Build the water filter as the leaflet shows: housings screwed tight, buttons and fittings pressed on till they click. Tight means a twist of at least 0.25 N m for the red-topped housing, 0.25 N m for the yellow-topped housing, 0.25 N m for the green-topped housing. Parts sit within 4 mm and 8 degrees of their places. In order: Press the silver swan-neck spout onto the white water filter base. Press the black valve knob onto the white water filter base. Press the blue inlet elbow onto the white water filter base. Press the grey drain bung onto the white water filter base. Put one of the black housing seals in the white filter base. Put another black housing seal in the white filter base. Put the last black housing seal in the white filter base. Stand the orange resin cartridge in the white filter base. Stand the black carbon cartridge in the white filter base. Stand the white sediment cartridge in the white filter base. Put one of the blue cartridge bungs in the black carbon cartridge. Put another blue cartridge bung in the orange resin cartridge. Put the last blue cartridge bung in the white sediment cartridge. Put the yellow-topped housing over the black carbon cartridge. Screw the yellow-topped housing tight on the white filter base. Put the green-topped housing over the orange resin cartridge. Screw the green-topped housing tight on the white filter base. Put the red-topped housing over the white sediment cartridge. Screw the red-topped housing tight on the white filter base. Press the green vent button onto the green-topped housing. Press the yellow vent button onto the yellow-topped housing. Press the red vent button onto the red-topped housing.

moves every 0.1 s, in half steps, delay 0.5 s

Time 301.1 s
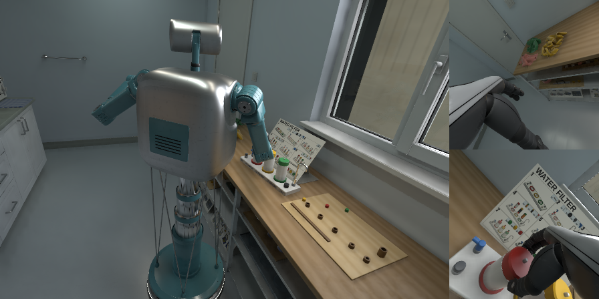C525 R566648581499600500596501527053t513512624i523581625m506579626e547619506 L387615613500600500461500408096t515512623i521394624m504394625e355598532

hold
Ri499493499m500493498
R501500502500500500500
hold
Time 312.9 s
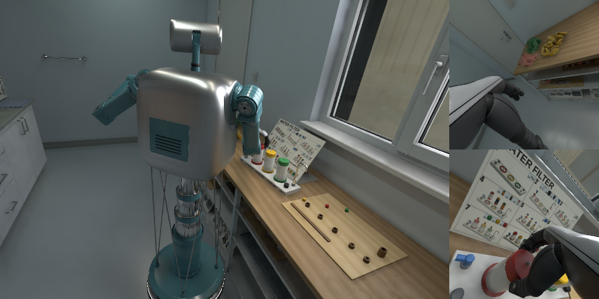C525 R566648583500600500600500498054t509511624i525577625m507581626e541618512 L387615614500600500461500408096t515512623i521394624m504394625e355598532

Rt504495500i499509500m500506499
Rt504498500i499505500m499503499
R500496500t504504501i499497500m499497500
R503480497t502510500i499491500m500492500
R509460492t501513500i500488500m500488500
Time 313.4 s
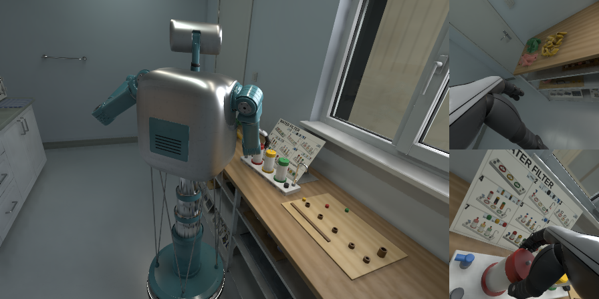C525 R565648583500600500600500497065t510506624i525585625m507587626e541618512 L387615614500600500461500408096t515512623i521394624m504394625e355598532

R523452478t500511500i500488500m500488500
R541452459500502500500t500499500i500488500m500488500e521504482
R559464439t500501500i500498500m500498500e515512466
R571474429t501508499i500497499m500497499e515516456
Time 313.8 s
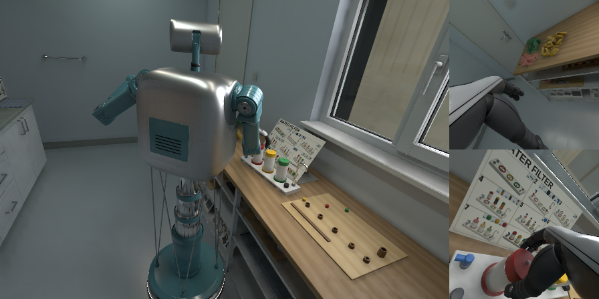C525 R566647582500600500600500497064t515507624i524586625m506587625e541618512 L387615614500600500461500408096t515512623i521394624m504394625e355598532

R575482422500502500500t500505500i500497500m500496500
R577490421t500507500
R579496420497502500500t500504500
R579496420497502500500
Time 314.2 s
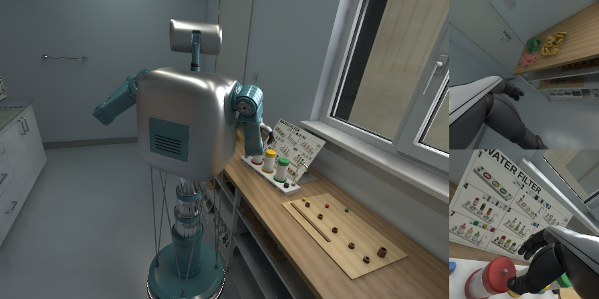C525 R574637574500600501600500497045t515512624i524572626m506573625e544619508 L387615614500600500461500408096t515512623i521394624m504394625e355598532

R577496421t500504500
R577498421500504500500t501511498i499493499m500494498
R577498421t500501500i500499500m500499500e532494439
R577498421t500500501i500501500m500501500e532492439
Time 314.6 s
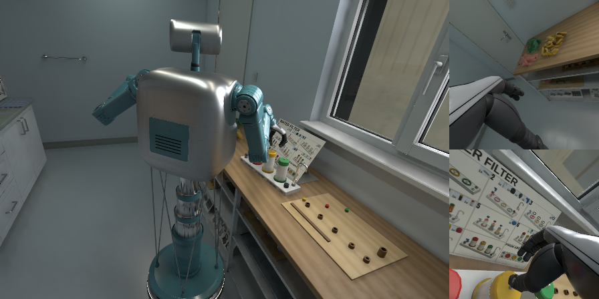C525 R590635557500600501600500496034t515521624i524569626m506569625e551622496 L387615614500600500461500408096t515512623i521394624m504394625e355598532

R577498421499502498500t499497501m500503501e526490441
R577500421e521488445
R577502421500502500500e518486448
R577504421500502500500
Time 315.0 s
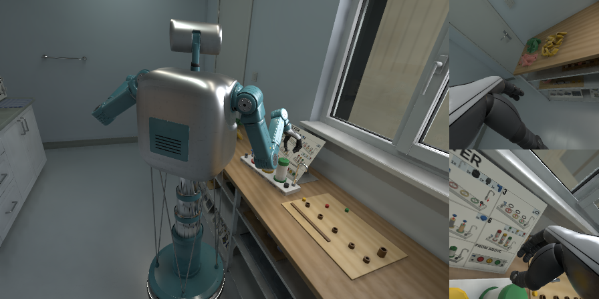C525 R607634540499600500600501494022t516528623i523565625m506566624e558621483 L387615614500600500461500408096t515512623i521394624m504394625e355598532

R579502420
R579504420499504498500
R577504421
R577504421
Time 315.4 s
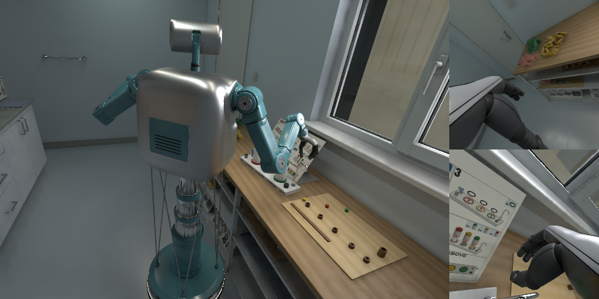C525 R623634523499600500600501493028t515525624i524569625m506569625e562619471 L387615614500600500461500408096t515512623i521394624m504394625e355598532

R575512422500502500500
R574522423
R569540427
R563556433500502497500
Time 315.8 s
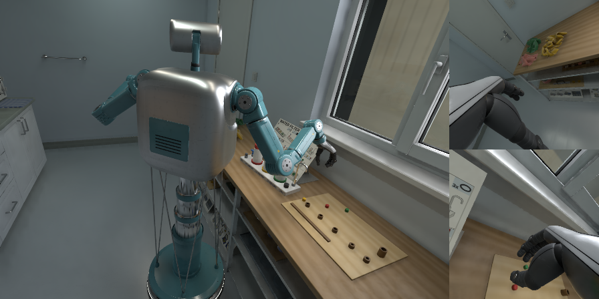C525 R640634506499600500600501491028t515525624i524569625m506569625e566615462 L387615614500600500461500408096t515512623i521394624m504394625e355598532

R552576444
R543590458499502498500
R529598472
R517598483
